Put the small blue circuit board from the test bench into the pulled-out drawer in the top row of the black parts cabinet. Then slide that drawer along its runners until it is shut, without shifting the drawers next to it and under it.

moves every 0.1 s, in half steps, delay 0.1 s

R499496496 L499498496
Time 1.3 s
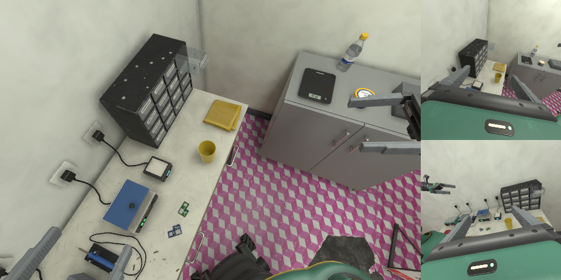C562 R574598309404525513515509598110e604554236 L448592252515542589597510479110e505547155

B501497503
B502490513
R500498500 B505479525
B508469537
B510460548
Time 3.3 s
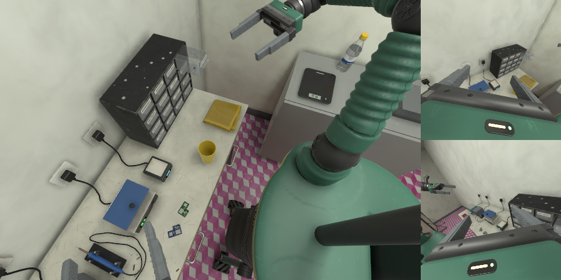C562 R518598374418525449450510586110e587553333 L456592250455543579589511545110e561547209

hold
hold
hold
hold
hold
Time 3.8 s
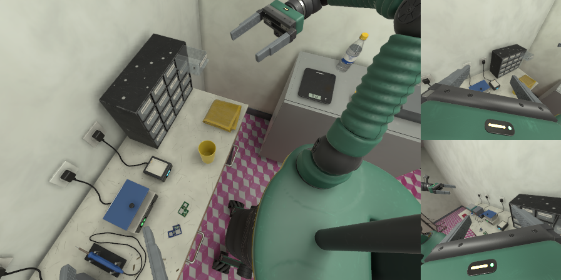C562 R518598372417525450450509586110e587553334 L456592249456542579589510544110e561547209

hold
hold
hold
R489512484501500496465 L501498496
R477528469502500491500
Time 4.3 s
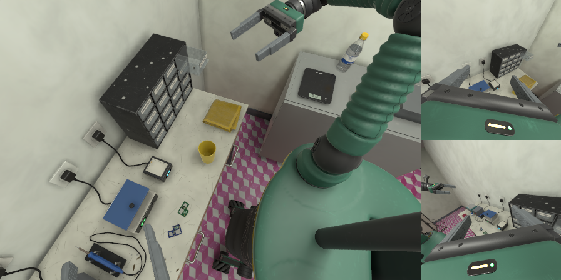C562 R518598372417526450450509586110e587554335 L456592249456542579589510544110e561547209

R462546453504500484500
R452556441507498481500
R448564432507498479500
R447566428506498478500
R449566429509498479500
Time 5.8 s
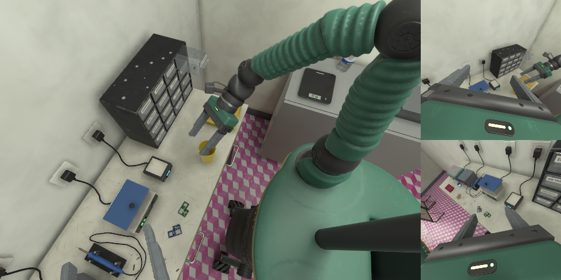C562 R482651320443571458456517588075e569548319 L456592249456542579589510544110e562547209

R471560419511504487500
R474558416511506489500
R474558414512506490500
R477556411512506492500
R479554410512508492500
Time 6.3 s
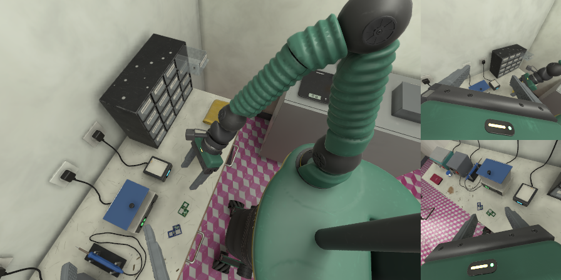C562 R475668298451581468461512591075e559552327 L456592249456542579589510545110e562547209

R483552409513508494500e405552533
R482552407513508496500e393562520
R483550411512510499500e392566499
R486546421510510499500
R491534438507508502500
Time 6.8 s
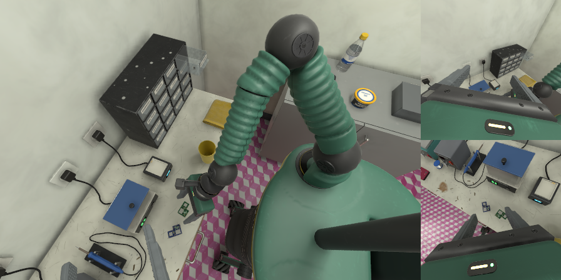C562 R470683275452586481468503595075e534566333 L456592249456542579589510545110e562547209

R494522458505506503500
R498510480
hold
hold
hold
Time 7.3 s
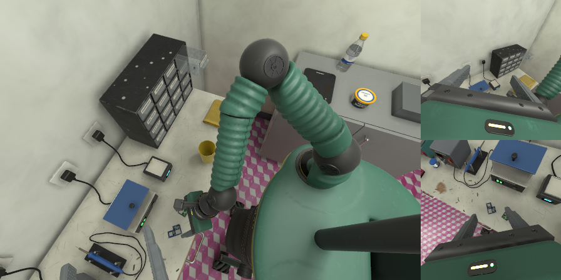C562 R469688267451586486472500596075e523573328 L456592249456542579589510544110e562547209

hold
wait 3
R504494501
hold
hold
hold
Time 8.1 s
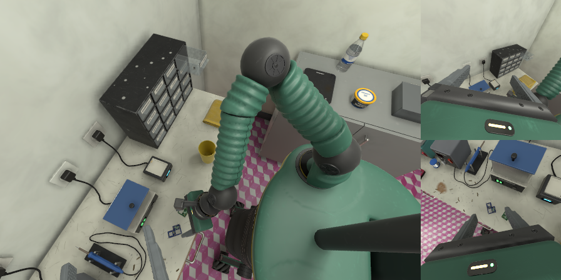C562 R469687267451586486471500596075e523573328 L456592249456542579589510544110e562547209

R493514498500498500477
R485534492
R476558488
R471572485
R471578487
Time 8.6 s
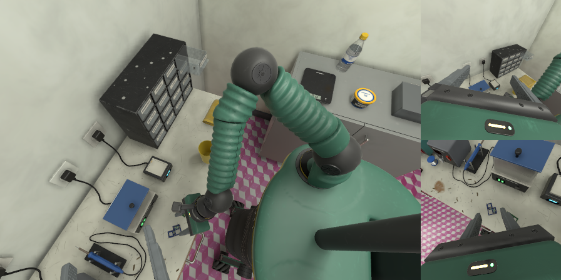C562 R466694266451586485471500596052e517580328 L456592249456542579589510544110e562547209

R476574490500498500500
R485556492
R491536496
R496516499
hold
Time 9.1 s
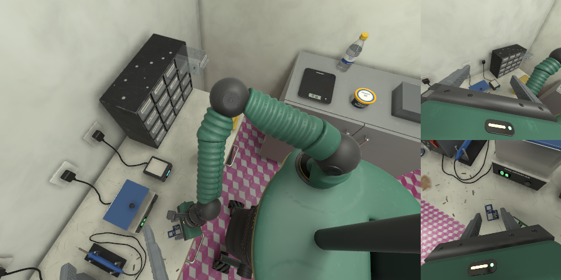C562 R460712263452586485470500595052e507597327 L456592249456542579589510544110e562547209

hold
hold
hold
R496512499
R491526496
R488530495
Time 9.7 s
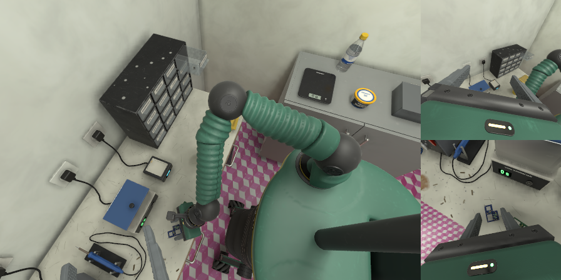C562 R459714263452586485470500595052e506599326 L456592249456542579589510544110e562547209

R489524497
R495520497
R500514500
R502508501
R502506501
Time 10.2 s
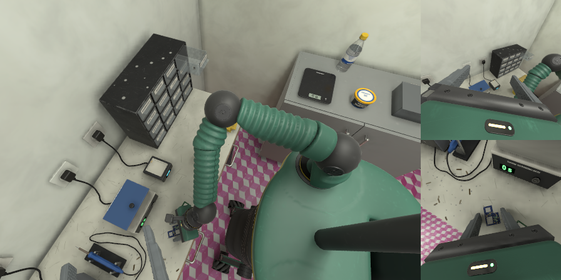C562 R457720262452586485470500595052e504605325 L456592249456542579589510544110e562547209

hold
R502506501500500500460
R502506501500500500460
R502506501500500500460
R502506499499500498463
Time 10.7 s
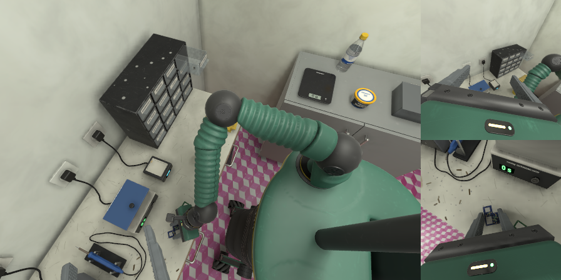C562 R457720262451586485470500595037e504606326 L456592249456542579589510544110e562547209

hold
hold
hold
hold
R502486499
R502462501
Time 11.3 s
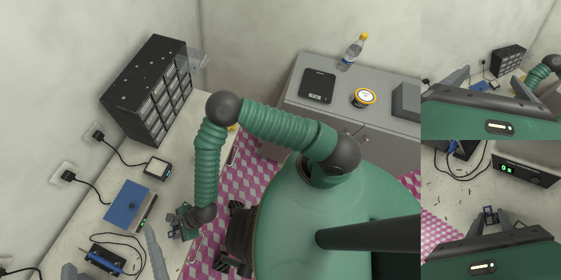C562 R457720262451586485470500595037e504606326 L456592249456542579589510544110e562547209

R502428506500504500500
R503406512500508500500
R506396523502512499500
R507394533502514499500
R506396544500514500500
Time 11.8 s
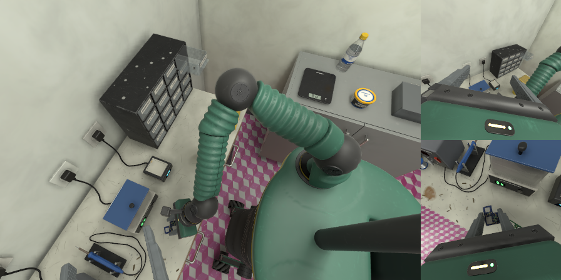C562 R457699266450586488476500597037e510589326 L456592249456542579589510544110e562547209

R506402552500514500500
R510408564499516498500
R510414574499516498500
R511422582499514498500e585440516
R512430588502512499500e582452519
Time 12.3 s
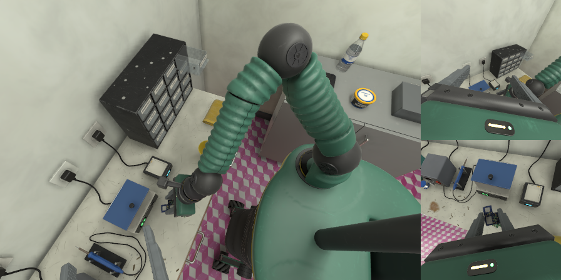C562 R459676282450586494489501599037e530566328 L456592249456542579589510544110e562547209

R512438594502512499500
R513444598499514498500
R514444600499514498500
R513444598499512498500
R513446598501512498500
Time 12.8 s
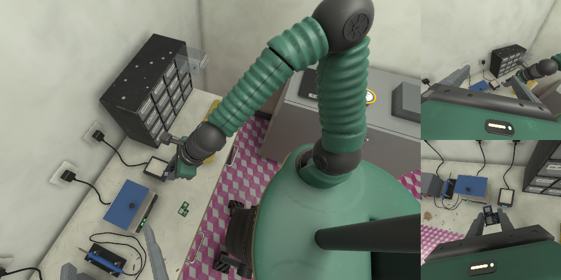C562 R462660306450587500501500600037e552556333 L456592249456542579589510544110e562547209

R514448600502512499500
R514448600500512500500
R514450602500514500500
R514452602500514500500
R514454602502514499500
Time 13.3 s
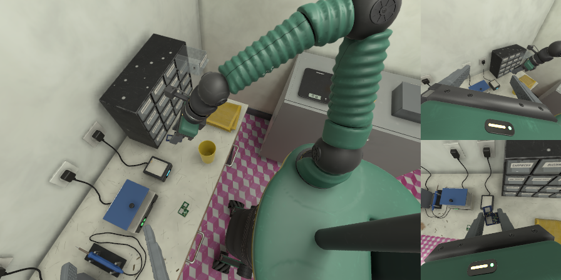C562 R465647333451587505512501599037e568558344 L456592249456542579589510544110e562547209

R514458602502512499500
R515462604502512499500
R515464604500514500500
R515466604500514500500
R515470606502514501500
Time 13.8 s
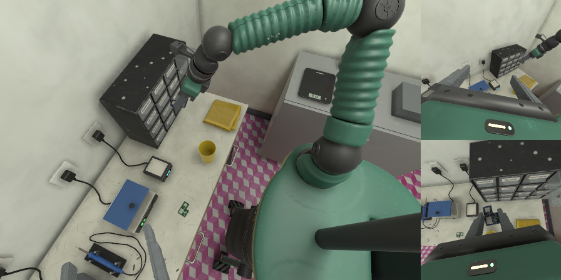C562 R468637360452587511523501597037e577564352 L456592249456542579589510544110e562547209

R513474606502512501500
R513478606502512501500
R516482608502514501500
R514486602502512501500
R513490592502512501500
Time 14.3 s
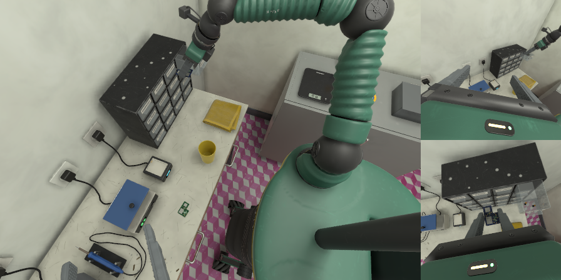C562 R472632389453587517534500594037e580570359 L456592249456542579589510544110e562547209

R509492568503508503500
R506494544503506503500
R504494522
hold
hold
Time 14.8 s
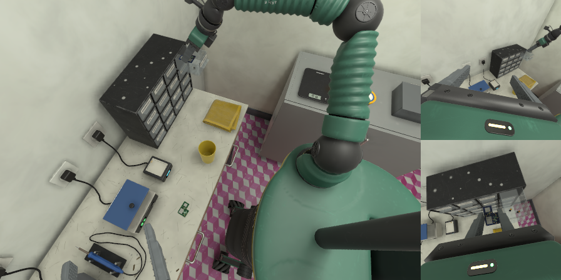C562 R473631403453586520539500592037e579574363 L456592249456542579589510544110e562547209

hold
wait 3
R503496495
R502496493
hold
hold
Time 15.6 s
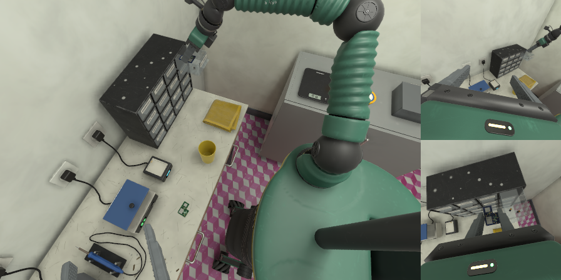C562 R473631403453586520539500592037e579574363 L456592249456542579589510544110e562547209

hold
R501498518
R501502541
R500508566
R498514584500500500500
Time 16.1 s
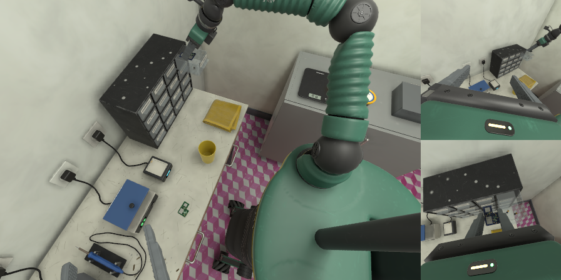C562 R473632408453586520539500592037e578576364 L456592249456542579589510544110e562547209

R499526585
R500536575
R501548548502500501500
R502556520
R497556505
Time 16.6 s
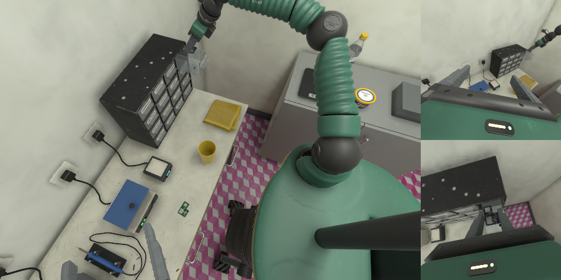C562 R472643427453586519539500592037e571588372 L456592250456543579589510544110e562547209

R492554502
R484552502
R481550505
R483542507
R488534501
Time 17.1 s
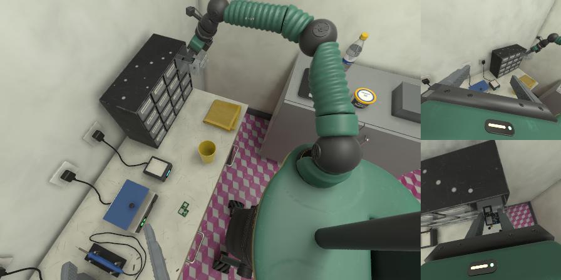C562 R469658429453586519539500592037e569595375 L456592249456543579589510544110e562547209

R494520500
R499510498500500500510
R501502498500500500506
hold
hold
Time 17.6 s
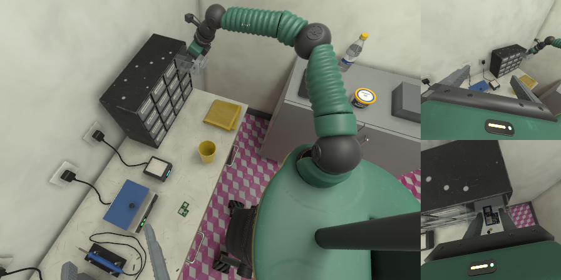C562 R467663429453586520539500592043e567598376 L456592249456542579589510544110e562547209

R501498498
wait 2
R507478494
R514456492
R521432488
R527420486500500500460
R534418482500500500460
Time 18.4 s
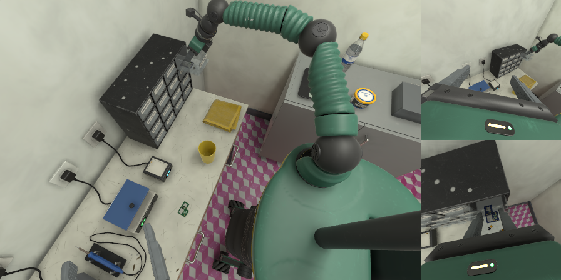C562 R470655429453586520539500592043e569594375 L456592249456543579589510544110e562547209

R546426479500500500460
R566450469499500498472
R585478464
R585510462498498499500
R572532467498498499500
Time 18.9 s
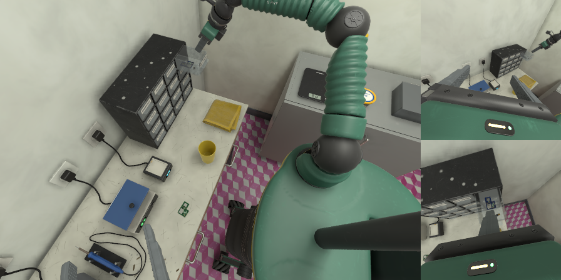C562 R484641422454586520539499592000e584583369 L456592249456543579589510544110e562547209

R537550483
R501558498
R477542506
R466516512501500502500
R460500513
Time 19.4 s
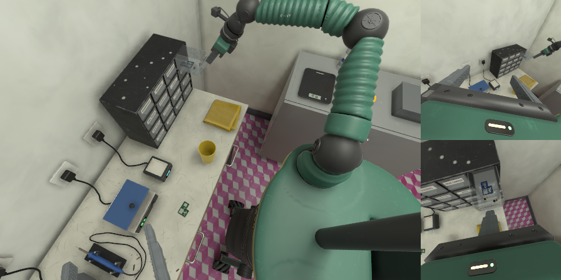C562 R491652420454587519538500592000e591586369 L456592249456542579589510544110e561547209

R459496516503500503500
R453496517
R446494521503500503500
R442496523502500506500
R446496521
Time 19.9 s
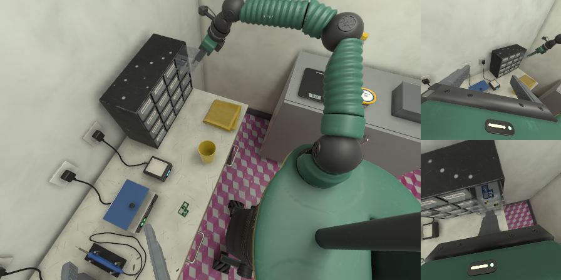C562 R479653425452585520538500592000e580590373 L456592249456542579589510544110e562547209

R453496517503502503500
R461496515503502503500
R470496511
R477496508501500504500
R487494504
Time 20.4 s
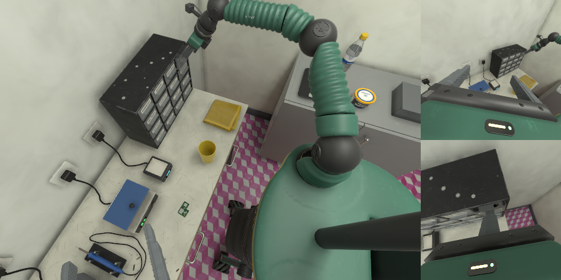C562 R467653430450584521539500592000e568595375 L456592249456542579589510544110e562547209

R494494502502500501500
hold
hold
hold
R520494488
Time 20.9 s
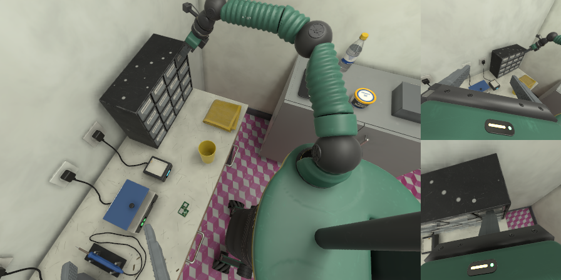C562 R464653431449583521539500592000e566596375 L456592249456542579589510544110e562547209

R540490480500500500540
R561480473500500500540
R576470466500500500540
R577460464500500500540
R570456468498500501540
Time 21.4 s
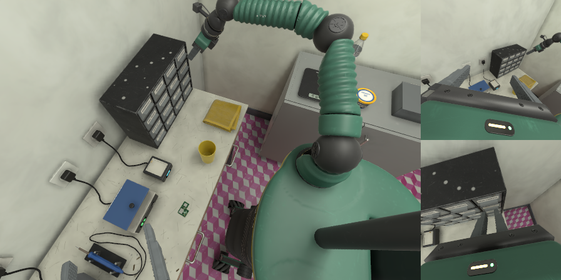C562 R476650426449583522539500592028e579590373 L456592249456543579589510544110e562547209

R551464475498498499540
R533476483498498499540
R516486489500500500539
R507494496500500500500
hold
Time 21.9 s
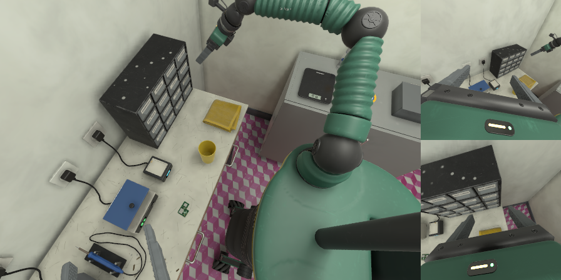C562 R487643421449583522539500592100e591584368 L456592249456542579589510544110e561547209

hold
hold
hold
hold
hold
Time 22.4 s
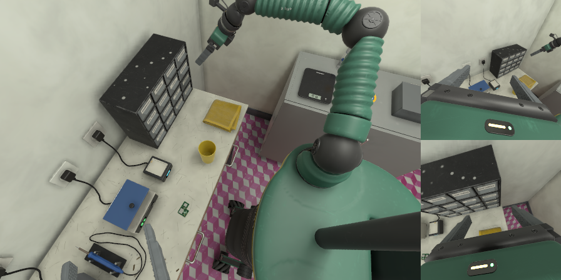C562 R488643421449583521539500592110e591584368 L456592249456542579589510544110e561547209

hold
hold
hold
hold
hold
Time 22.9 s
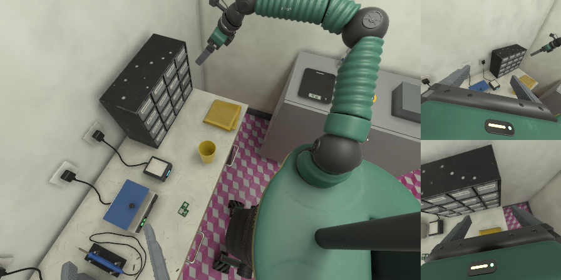C562 R488643421449583521539500592110e591584368 L456592249456542579589510544110e561547209

done
